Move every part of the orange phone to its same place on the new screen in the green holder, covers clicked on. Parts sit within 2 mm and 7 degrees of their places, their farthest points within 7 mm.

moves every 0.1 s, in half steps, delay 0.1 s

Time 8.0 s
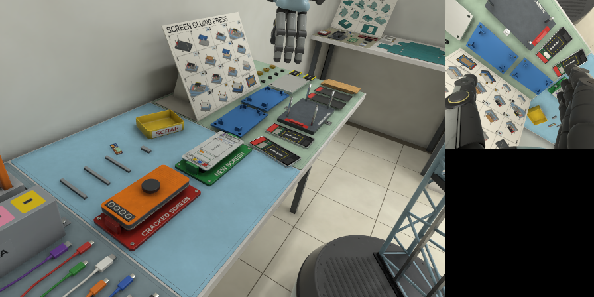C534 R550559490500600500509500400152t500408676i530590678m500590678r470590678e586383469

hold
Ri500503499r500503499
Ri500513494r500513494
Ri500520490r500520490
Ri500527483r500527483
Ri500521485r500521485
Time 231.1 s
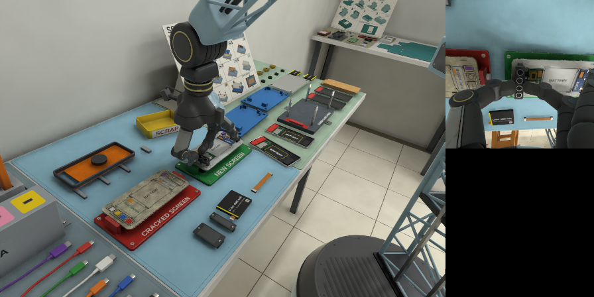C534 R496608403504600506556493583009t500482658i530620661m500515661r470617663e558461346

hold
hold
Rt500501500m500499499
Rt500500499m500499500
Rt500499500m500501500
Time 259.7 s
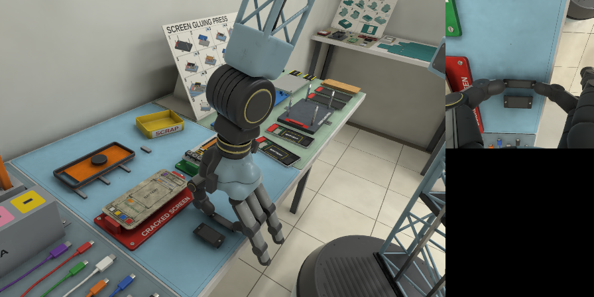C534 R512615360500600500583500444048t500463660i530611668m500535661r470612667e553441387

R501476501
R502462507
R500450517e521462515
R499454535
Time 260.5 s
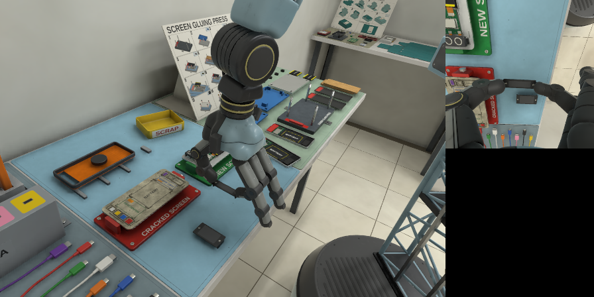C534 R513602377500600500583500444048t500463660i530611668m500535661r470611667e558430401

R501498602
R501500602
R500500600
R500500600
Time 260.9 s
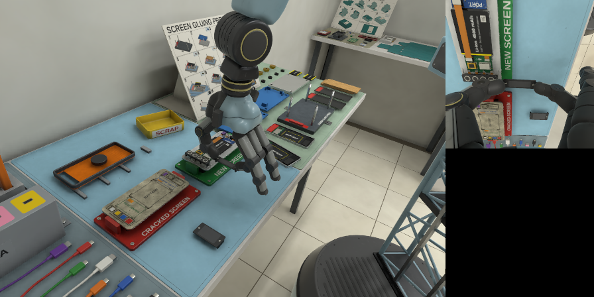C534 R513602398500600500583500444048t500463660i530611668m500535661r470611667e559429417

R501500599
R503500600e514500563
R501500596
R501500585
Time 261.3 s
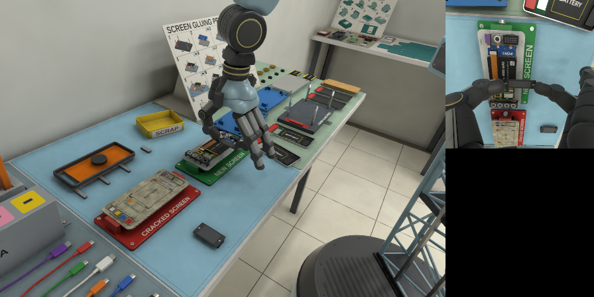C534 R513602419500600500583500444048t500463660i530611668m500535661r470611667e562430431

R501502568
R501508545
R499514524
R499518510
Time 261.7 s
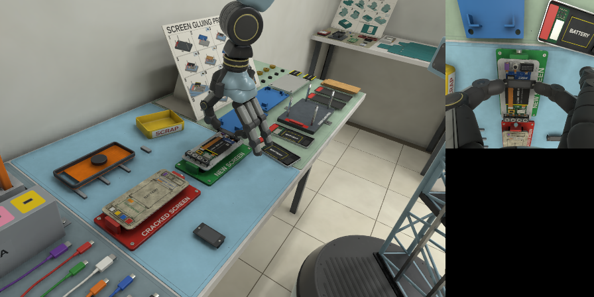C534 R513604430500600500583500444048t500463660i530611668m500535661r470611667e563431439

R500518503
R501512499
hold
hold
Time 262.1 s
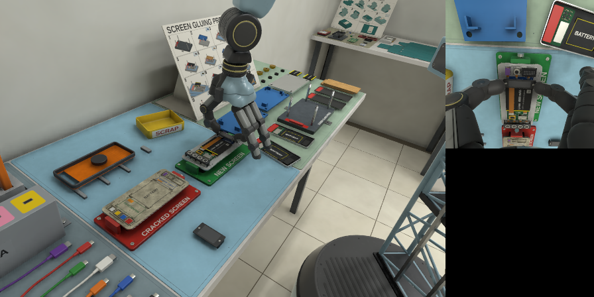C534 R513607430500600500583500444048t500463660i530611668m500535661r470611667e562433439

hold
R500502500
R500504500
R500506500500498500500
hold
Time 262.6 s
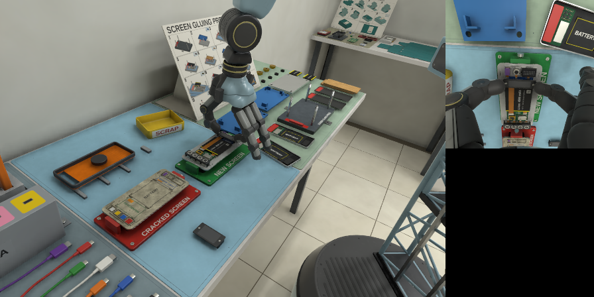C534 R513607430500600500583500444048t500463660i530611668m500535661r470611667e561434439

R500502500
hold
hold
R500504500t500504498i500501499m500494498
R500508500t500508497i500499500m500489496r500497502
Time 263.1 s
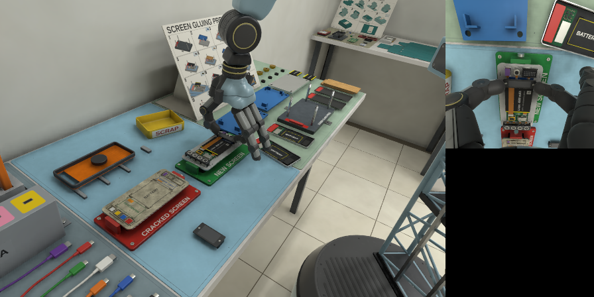C534 R513608430500600500583500444048t500463660i530611668m500535661r470611667e561434439

R500512500t500510496i500496502m500485494r500492505
R501516501i500492505r500492505
R501522501i500492505m500484495r500492505
R501526501i500492505m500484496r500493504
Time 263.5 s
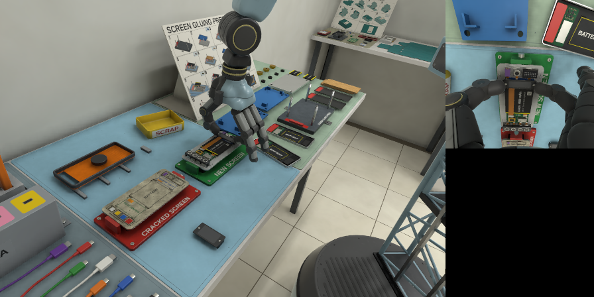C534 R513609430500600500583500444049t500463658i530604672m500536659r470603672e560435439

R503526500t500509498i500494503m500484496r500494503
R503526500
R503526500i500497501r500497501
Ri500497501r500497501
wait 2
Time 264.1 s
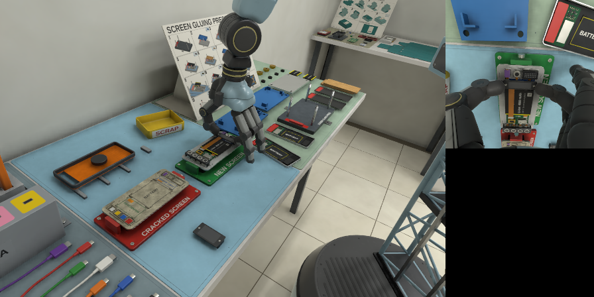C534 R513609430499600500583501444050t500462657i530595676m500536658r470595676e560435439

R501516501
R503506500
R501498501
R501494501t500509499m500486497
R501494501t500507499i500502499m500489497r500503499
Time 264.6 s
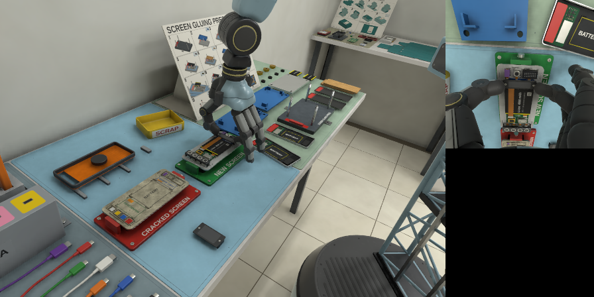C534 R513609430500600500583500444049t500463659i530595676m500535660r470595676e561435439

R500494500i500504498r500505498
R500494500t500508498i500505498m500488496r500505498
Rt500508497m500487495
Rt500509496i500501500m500486494r500500499
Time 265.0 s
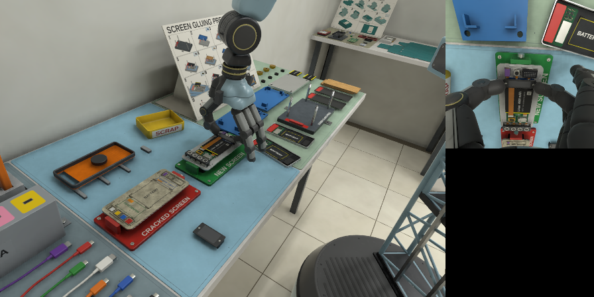C534 R513608430500600500583500444048t500463660i530600674m500534661r470600674e561434439

Ri500498501m500485494r500499500
Rt500510496i500497501r500498501
Ri500497501m500484493r500497501
Rt500508497m500488495r500498501
Rt500503499i500501500m500496499r500501500
Rt500500501i500502499m500500501r500502499
Rt500499501m500501502
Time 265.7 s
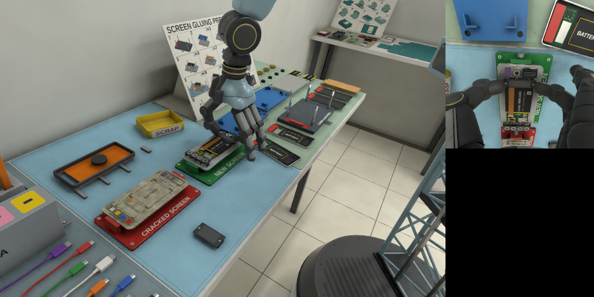C534 R513608430500600500583500444048t500463660i530598675m500535661r470598675e561434439

Rt500498502m500501502
Ri500507497m500502503r500507497
Rt500498502i500514492r500516491
Rt500499501i500516490m500501501r500518488
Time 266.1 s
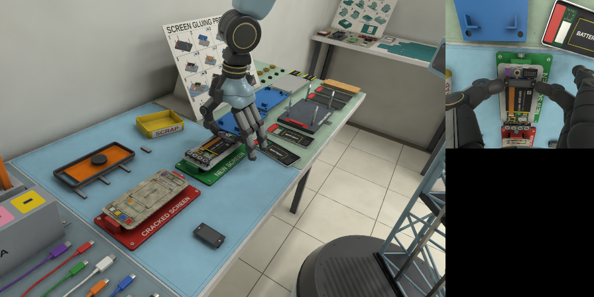C534 R513608430500600500583500444052t500461663i530606671m500537665r470606671e561434439

Rt500499499i500514490r500515489
Rt500499499i500512490r500511491
Ri500509493r500507494
R500498500r500504497
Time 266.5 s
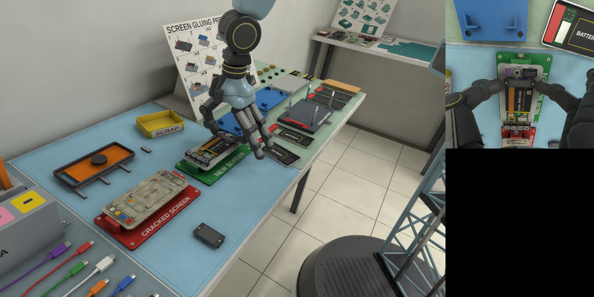C534 R513608430500600500583500444054t500460663i530622659m500537665r470622659e561434439

R500492500r500503498
R501484499t500501500
R500478492t500501499m500500499
R498476482i500501499
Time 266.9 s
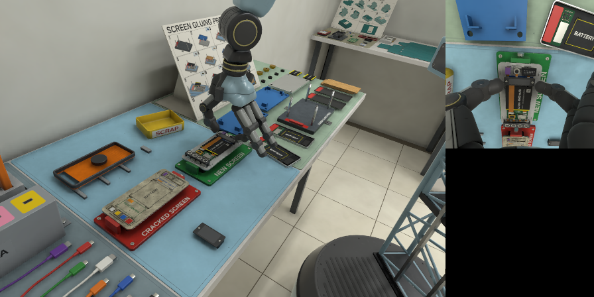C534 R513605429500600500583500444053t500460662i530624658m500537664r470625657e563432439

R495484459
R495492436
R492496411
R490498395
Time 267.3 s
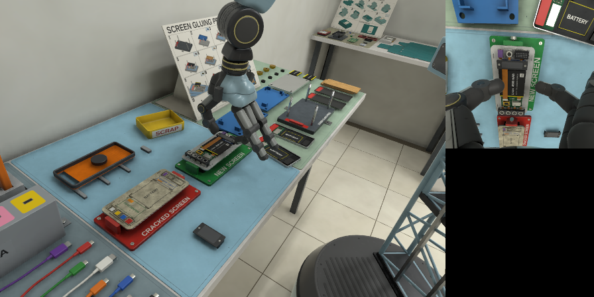C534 R512602417500600500583500444052t500461662i530624658m500537664r470625657e562430431

R490500387e482500413
R490500387
R488500386
R490500387
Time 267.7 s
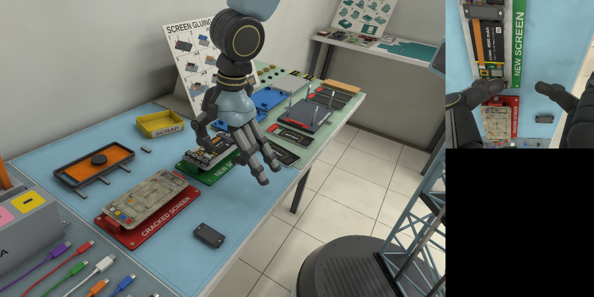C534 R510602393500600500583500444053t500461662i530624658m500537664r470625657e558430413

R490500387500502500500
R490500387
R491504388
R489510391
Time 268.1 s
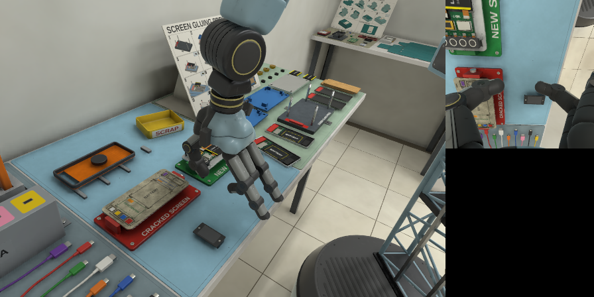C534 R508603369500600500582500443053t500461662i530624658m500537664r470625657e557433397

R490522404
R495532422
R496546449
R498552473e481542465
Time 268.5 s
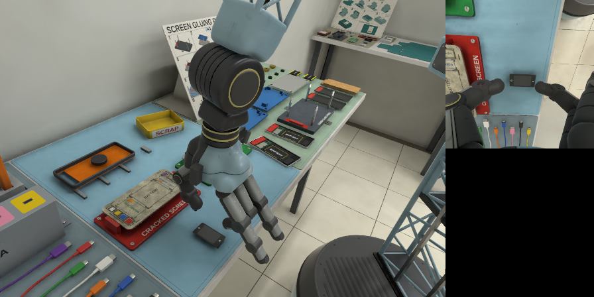C534 R506609353500600500583500444053t500461662i530624658m500537664r470625657e553440385

R498536490
hold
hold
R500500503
